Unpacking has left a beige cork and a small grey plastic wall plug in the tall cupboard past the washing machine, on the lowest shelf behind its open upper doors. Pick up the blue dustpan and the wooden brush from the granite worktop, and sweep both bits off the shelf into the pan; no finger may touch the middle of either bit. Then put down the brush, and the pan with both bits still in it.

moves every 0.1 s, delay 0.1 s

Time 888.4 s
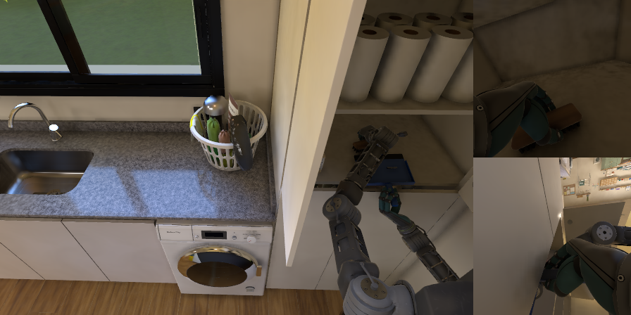C544 R650717428503424565400492495014t513533623i525565627m504559625r488544611e711761315 L649712497530592526528517406040t515483624i521428625m504429626r488430622e588701392

R505501499496499505500 Lt500501500i500499500m500499500r500499500
R505501499495499506500 Lt500503500i500497500m500497500r500496500
R506501500495500505500 Lt500505500i500495500m500494500r500493500
R505501500496500505500 Lt500514500i500483500m500483500r500485500
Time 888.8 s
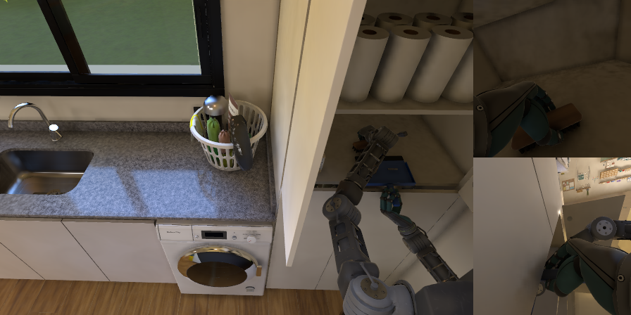C544 R652717428507428569401486495014t513533623i525565627m504559625r488544611e710761313 L649712497530592526528517406044t515485625i521425625m504427626r488428622e588701392

R504502500497500504500 Lt500511500i500486500m500486500r500486500
R503502500498500503500 Lt500505500i500492500
R503501501 Lm500498500
R502501501499500501500i498489497r501497498 Li500501500
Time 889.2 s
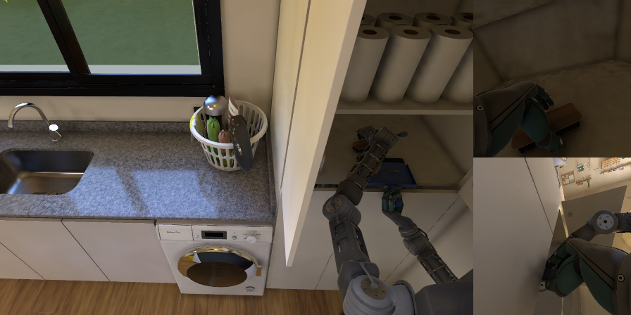C544 R654718429511433573402480495014t513533623i525565627m504559625r488543610e709762311 L649712497530592526528518406070t515496625i521411625m504411626r488412622e588702392

Rr502496496 Lt500499500
Ri498488497r502495496
R500500500i497487497
hold
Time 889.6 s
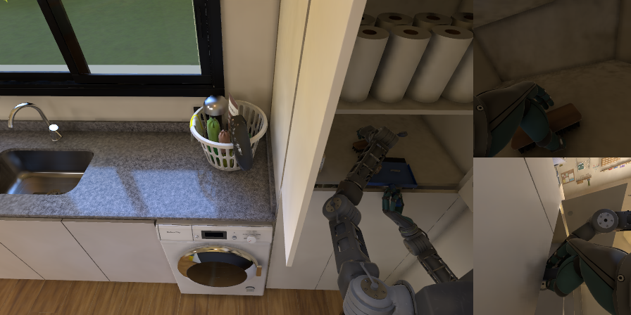C544 R654718429511433574402479496013t513534623i525566627m504558625r489541608e709762311 L649712497530592526528518406068t515495625i521412625m504411626r487412622e588702392

Ri497486496r501498498
Rt502511496i499493498m500498499r500499499 L500496499
Rt500499500i501500500m500499500r500501500 L500490497
Rt500497500i500502500m500502500r499502501 L501480492
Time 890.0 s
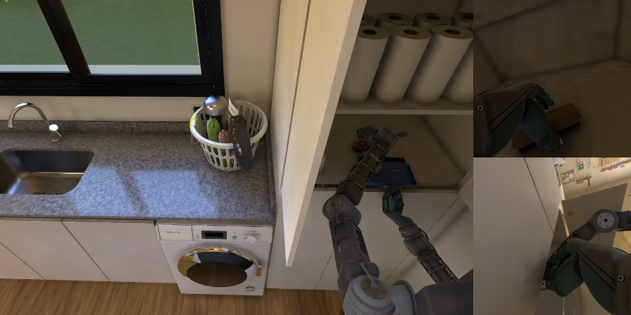C544 R654718429511433574402479496013t513534623i525567628m504558625r489541608e709762311 L649712497530592526528518406068t515495625i521412625m504411626r487412622e588701392

Rt499496500i500503499m500506500r498504501 L502470485
Rt500490500i499509498m500512500r497512505 L506467474500501500500
Rt501478501i498518498m500523500r495530510 L511472463500503500500
R500501499t502482501i497514499m501522500r497534510 L516482454500504500500e490509499
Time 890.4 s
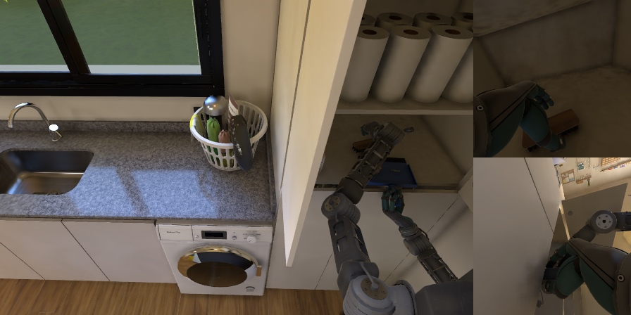C544 R654718429511433574402479496023t513529623i526571627m504564624r487546610e709762311 L650702491530592526528518406068t515495625i521412625m504411626r487412622e587700393

Ri497506499m500515500r500519506 L519489450499505500500e491510498
R499500499m500504500r502513503 L520493448499506500500
R499500499i498499500m500499501r503506502 L520493447499507500500
R499500498i499499500r502506501 L517493446500507500500e489503500
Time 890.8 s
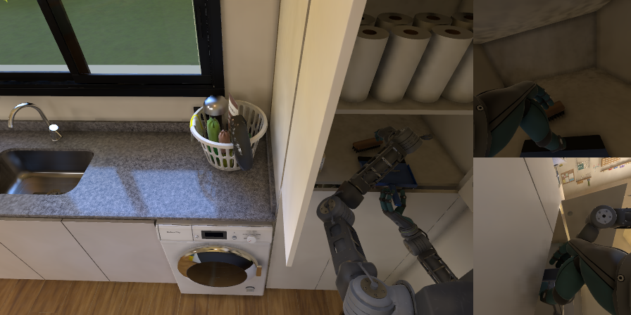C544 R654718429511433574402479496057t515512624i522583625m504585625r485577621e709762311 L657696472532592524522518404068t515495625i521412625m504411626r488412622e583704392

Rm500498500 L514492445499507500500e487499501
R499500499 L511492447499508500500e492500500
R500500499 L512491449499508500500
L511493457499506500500
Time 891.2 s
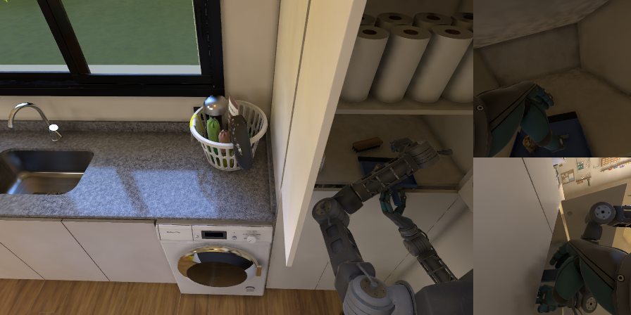C544 R654718428511433574402479496056t515511624i521582625m504582625r487583622e709762310 L663692450534592521512518402068t515495625i521412625m504411626r488412622e579706392

R500501499 L508495469499504500500
R499500499 L504497483
L501499493500501500500
hold
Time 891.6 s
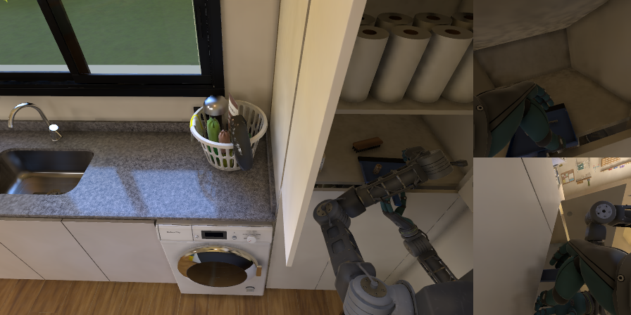C544 R654718428511433574402479496056t515511624i521582625m504582625r487583622e709762310 L667690437536592519506517402068t515495625i521412625m504411626r488412622e581707391

hold
hold
R500501494
R499503487
